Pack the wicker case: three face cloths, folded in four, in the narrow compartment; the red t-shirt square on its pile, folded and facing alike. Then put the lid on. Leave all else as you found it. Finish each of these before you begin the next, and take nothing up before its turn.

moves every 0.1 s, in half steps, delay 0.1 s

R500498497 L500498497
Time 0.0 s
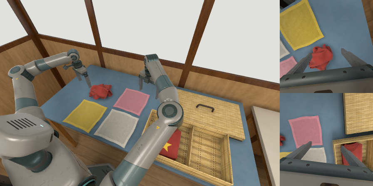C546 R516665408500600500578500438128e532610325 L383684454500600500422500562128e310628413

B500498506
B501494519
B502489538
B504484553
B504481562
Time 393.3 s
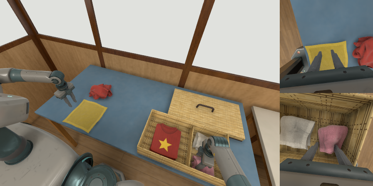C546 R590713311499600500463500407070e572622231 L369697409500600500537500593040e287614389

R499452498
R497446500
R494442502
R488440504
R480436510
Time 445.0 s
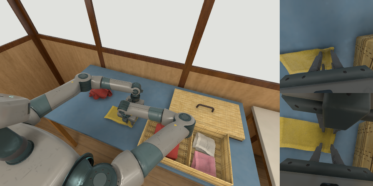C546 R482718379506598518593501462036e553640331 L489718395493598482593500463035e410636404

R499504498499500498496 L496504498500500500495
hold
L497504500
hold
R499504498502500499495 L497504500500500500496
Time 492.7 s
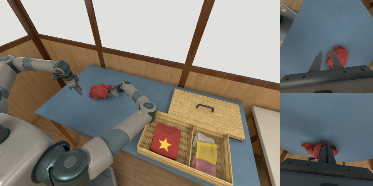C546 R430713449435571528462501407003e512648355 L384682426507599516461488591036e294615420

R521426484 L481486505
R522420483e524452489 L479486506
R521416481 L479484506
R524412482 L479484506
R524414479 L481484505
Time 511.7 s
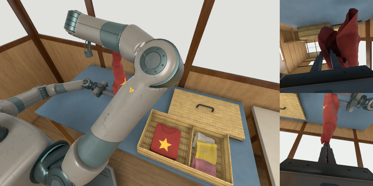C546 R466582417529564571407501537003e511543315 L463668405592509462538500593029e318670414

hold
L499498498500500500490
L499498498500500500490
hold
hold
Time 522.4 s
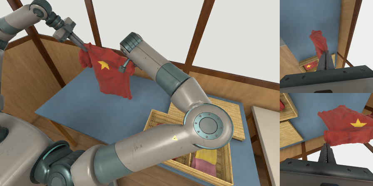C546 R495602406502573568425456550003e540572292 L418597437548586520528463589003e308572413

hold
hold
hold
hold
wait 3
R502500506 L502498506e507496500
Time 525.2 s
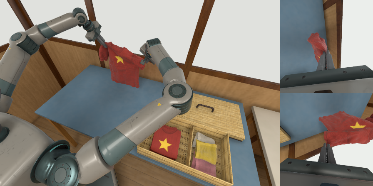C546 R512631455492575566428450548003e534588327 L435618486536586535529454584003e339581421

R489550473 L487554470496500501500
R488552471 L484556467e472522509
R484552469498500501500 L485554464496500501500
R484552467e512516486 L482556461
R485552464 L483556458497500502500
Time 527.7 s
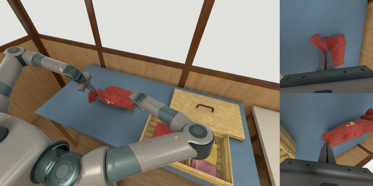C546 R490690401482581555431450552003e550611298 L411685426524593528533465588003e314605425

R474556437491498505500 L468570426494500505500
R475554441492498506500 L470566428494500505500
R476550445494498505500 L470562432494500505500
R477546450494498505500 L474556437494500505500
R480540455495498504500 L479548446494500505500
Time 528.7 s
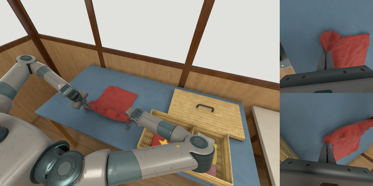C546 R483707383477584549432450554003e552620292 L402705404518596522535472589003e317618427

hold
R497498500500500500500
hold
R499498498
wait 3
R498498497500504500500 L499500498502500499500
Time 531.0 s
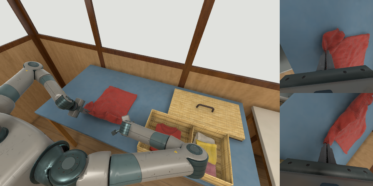C546 R480710375496581559473442577003e551634290 L399713398523591534533460586003e320630426

hold
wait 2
L499498498502500499500
R497498500500500500510
R497498500500500500506
hold
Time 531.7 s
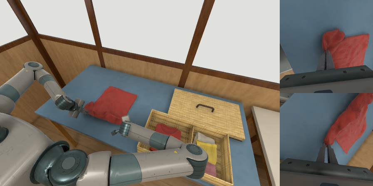C546 R480710375496581559474442577011e551634290 L399713398524591534533459585003e320630426

hold
R499498498500500500507
hold
hold
hold
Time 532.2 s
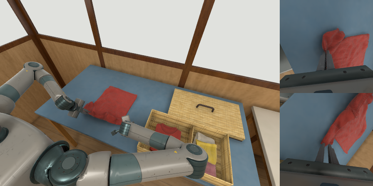C546 R480710375496581559474442577015e551634290 L399713398524591534533459585003e320630426

R499498498500500500504 L499498498500500500504
hold
R499494498497500500500 L499498498500500500509
R500488497490498500500
R505478496482496499500 L497500500500500500509
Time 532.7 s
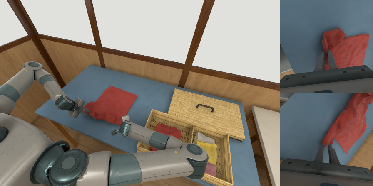C546 R480710375496582558474443578019e551633290 L399713398523591534533459585013e320630426

R506470495473494498500
R507462492469494496500 L497498500
R504458492468492497500e494438545 L498492497498500501500
R504458492469492496500e494438545 L498486497494500502500
R502462493474490495500 L498476494491500505500
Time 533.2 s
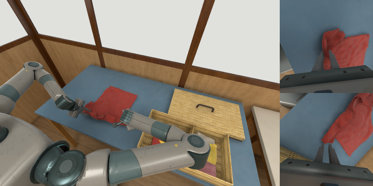C546 R482703374495592539469461587019e551622297 L399712398523592533533461586022e320629427

R500466493478488494503 L498468494486500505500e494454502
R498466494481482495500 L497460492485500507500e492442503
R498466494484476492500 L497456492482500506500e486444501
R498466494485470491500e496476518 L495456494482500506500e486448498
R498466491484466489500e489466529 L495458494482502506500
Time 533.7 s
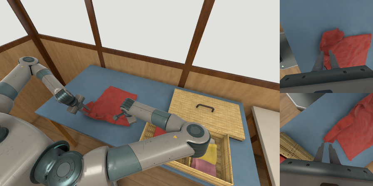C546 R482696373495597525455475586022e549613303 L399705397519596523534472590022e318619427

R498466494484462489500e491464527 L493458498485502507500
R498464494486458488503e491462527 L489458499486500508503
R497466492487456490500e491466522 L484458502489500509500
R498468494488456491505 L480456503487500510503
R498468494490456493500 L474456505489500511500
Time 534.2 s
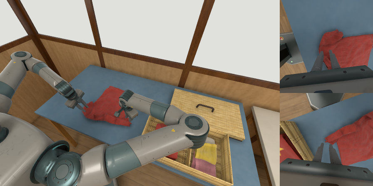C546 R482689372497599514430488570027e547606307 L397696397513598513536483592026e314609426

R498470494490458493500 L473456508489500511500
R498472494491460495500 L472458509491500512500
R496476495492462496500 L470462508491500512500
R496480495494466495500 L473466508493500510503
R498482497495472496504 L476470505493500508504
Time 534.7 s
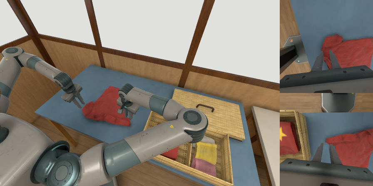C546 R482684371498600507412495547027e546603310 L391688399505600506537493593029e310602424

R499486496496480498500 L481478505495500506500
R498490497497486500500 L487484503
hold
hold
hold
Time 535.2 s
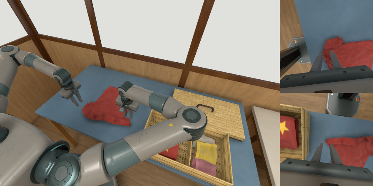C546 R481682370498600504407496538031e545602311 L389684400502600503537496593030e308601423

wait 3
R499498498500498500500 L497498500
R496500501500496500500 L496498501
R491500502499490498500 L494498505
R487502503499486498500 L493498508
R482502506499482498500e491494525 L491498512
R479504509499478498500e489496529 L490496513
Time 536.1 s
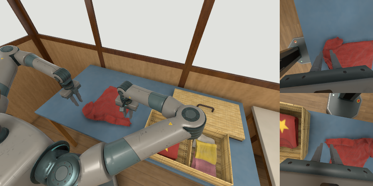C546 R480682371498600503405497532031e544602314 L388684401502600503538496593030e307601423

R476506511497474500500e487494533 L487496515
R473508511497470500500 L486496518
R469508512498466501500 L486496521
R465508514498462501500 L484496522
R464508515498460501500 L483496523
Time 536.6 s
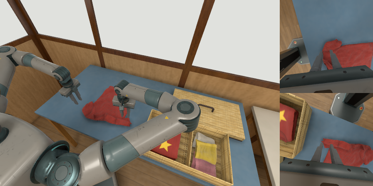C546 R475684373498600501401498512031e541601321 L385684405502600503538496593030e302601421

R462510516496458501500 L483494523
R459512516496456501500 L484494525
R458512517496454501500 L482494526
R456514519497452502500 L482496526
R456514519497452502503 L482496526
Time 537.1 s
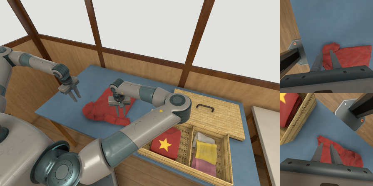C546 R467687377497600498402497480031e536603332 L382683411502600503538496593030e297602420

R456514519498452504500e468510550 L484496525
R455514520498450504500e468510550 L484496525
R455516520498450504500e467512548 L484496522
R456518519496452505500e465514547 L484496522
R459516519496452505500e466516544 L486496521
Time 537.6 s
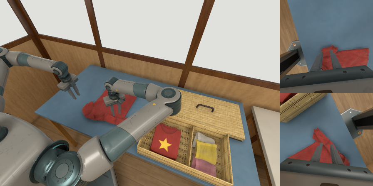C546 R457690382496600494416494446034e529605342 L378683416502600503538496593030e293602418

R459516519496454505500e467522543 L489494519
R461516518498454504500e466520541 L491494515
R461518515498456504500 L491496512
R464518515499458506500 L493496510e499498498
R465518514498462507500 L493496508
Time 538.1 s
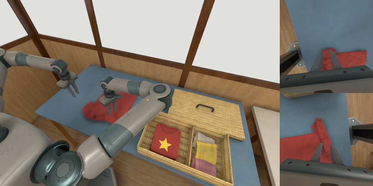C546 R449694386496599490439490421034e522609351 L376682420502600503538496593030e290602417

R468518514498464507500
R471518512498468504500
R476518511498470504500
R477518510498474504500
R482518509499478506500
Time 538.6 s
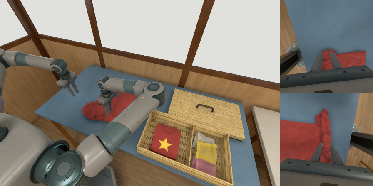C546 R442698389495599487461486409034e516613356 L375682421502600503537496593030e290602417

R485516507501484504500 L502498499
R491516505500488503500
R494518502
R498520501500494500500 L500498497
R498522501501496502500
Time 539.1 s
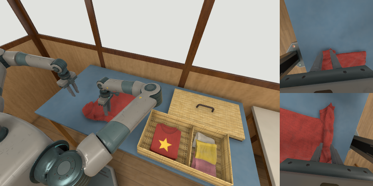C546 R440703391494599485471484406034e514616358 L375682422502600503537496593030e290602417

R498524501501496502500
R500526500
R500528500498496501500
R500528500
R498528501
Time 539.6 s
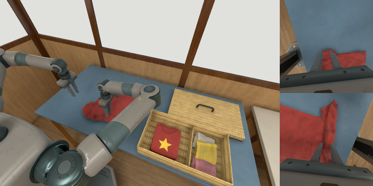C546 R439708392494599485474484405034e513620359 L375682421502600503537496593030e290602417

R497528500500498500500
R500526500
R500524500500498500500
R500522500
R499518498
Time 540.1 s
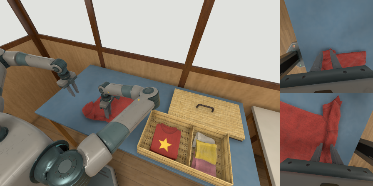C546 R439714392494599484475483405034e512624360 L375682421502600503537496593030e290602417

R500512497501498502500
R502508499
hold
R502502499500500500500
hold
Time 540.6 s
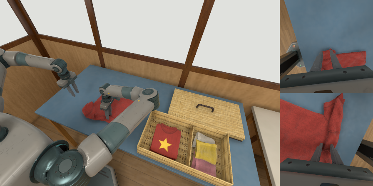C546 R439717392494599484477483404034e512626359 L375682421502600503537496593030e290602417

hold
hold
hold
hold
R503498498 L503498498
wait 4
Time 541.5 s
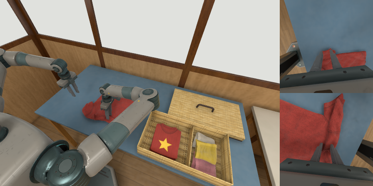C546 R439717392494599484476483404034e512626359 L376682421502600503537496593030e290602417

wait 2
R500500497500500500496
R499500496500500500492
R498500494498500501500
R498500491498500501495
R498500491
R498500491498500501493
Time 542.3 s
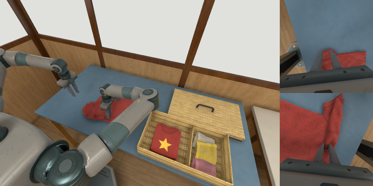C546 R439717392493598483476482404021e512626359 L376682421502600503538496593030e290602417

R498500491496500501500
R498500491496500501497
hold
R498500494
hold
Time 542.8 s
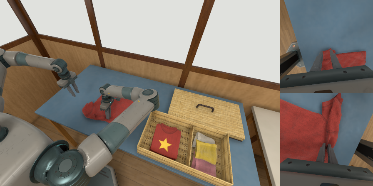C546 R439717390493598481476480405011e512627359 L376682422502600503537496593030e290602417

R499500496500500500495
R500498497500500500495
hold
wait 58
R501494494503500500500
R500488490506500498500
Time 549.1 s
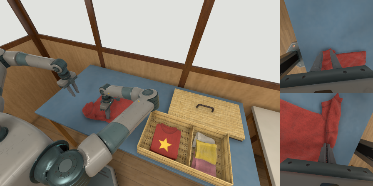C546 R438717390493598481476480405003e512627360 L376682421502600503537496593030e290602417

R498478484512500496500
R496468478515500493500
R495464474518500494500
R495462474518500494500e508460497
R497470477515500493500e504470499
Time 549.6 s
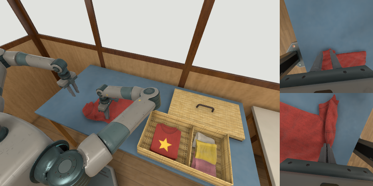C546 R438712387496599490476490404003e514621358 L375682421502600503538496593030e290602417

R498476484512500496500e503478498
R499486488e502492499
Re500494500 Le504502502
hold
hold
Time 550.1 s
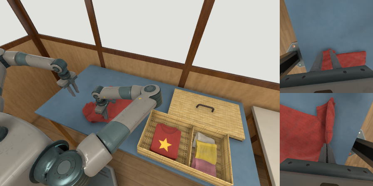C546 R437708384499600497476497403003e515618358 L376682421502600503537496593030e290602417

hold
hold
hold
hold
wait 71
R498500491502502499500
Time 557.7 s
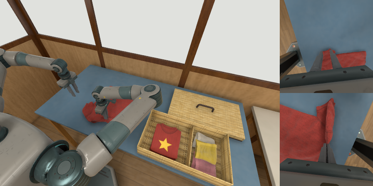C546 R437708384499600497476497403003e515617358 L376682421502600503537496593030e290602417

R499504483506502498500
R497510470508504497500
R497516460512506496500
R497520450514510495500
R496522445515510493500
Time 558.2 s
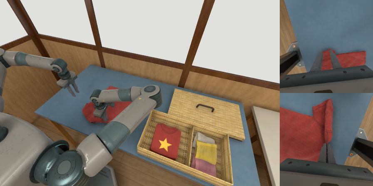C546 R436711378501600503472503404003e515619358 L376682421502600503537496593030e290602417

R496520445515510493500 L500498497
R494518449514508495500
R495516458510508497500
R497510470509506498507
R498504481
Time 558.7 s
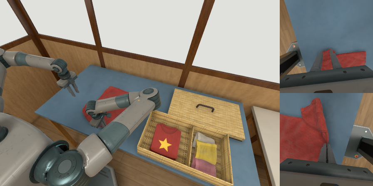C546 R435715369505599512466513407009e513625359 L375682421502600503537496593030e290602417

hold
R501500494
R500500497500500500510
R502498499
R502494499500500500503
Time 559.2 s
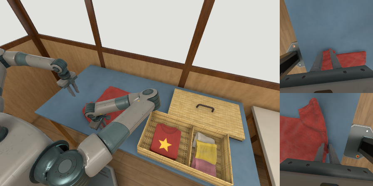C546 R435715368505599513466514407020e513626359 L375682421502600503537496593030e290602417

R502490496497500500500
R505484494496500501500
R507474490491500505500e517472487
R513466487489500506505
R516458485485500507500
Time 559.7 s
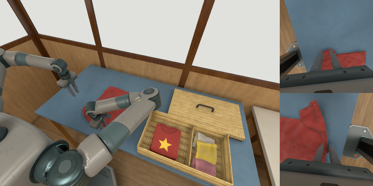C546 R436711367504600509466510407028e515622357 L375682421502600503538496593030e290602417

R519454483485500507500
R522454483486500505500
R528454484
R539456485494500502500
R553454487497500500503
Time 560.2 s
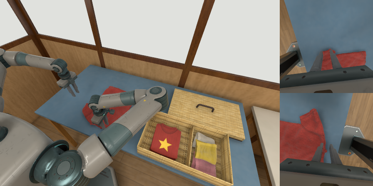C546 R442702364500600501466501406028e522614350 L375682421502600503537496593030e290602417

R573452490e558458428
R590450492500502500500e566456409
R606448494
R618448495500504500500
R622450497
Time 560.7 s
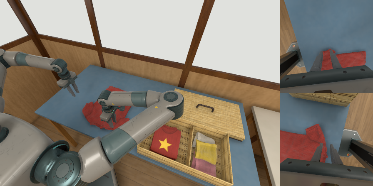C546 R461692363500600500465500406031e537606330 L376682421502600503537496593030e290602417

R620454499
R610458499500502500500e542488394
R597464498e532488410
R574472498499502498500
R553480500500502497500
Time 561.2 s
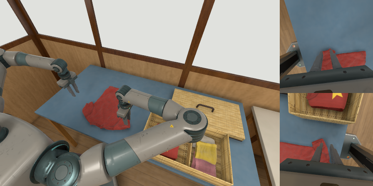C546 R483683363499600500463500407031e547603307 L376682421502600503537496593030e290602417

R527488499
R513494500
hold
hold
hold
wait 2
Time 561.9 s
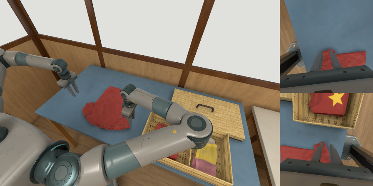C546 R487682363500600500463500407031e548603304 L376682421502600503538496593030e290602417

R496498498
hold
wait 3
R497500500500498500500 L503498500500498500500
R497500500500494500500 L510500503500496500500
R497502502502490499500 L519502505502492499500
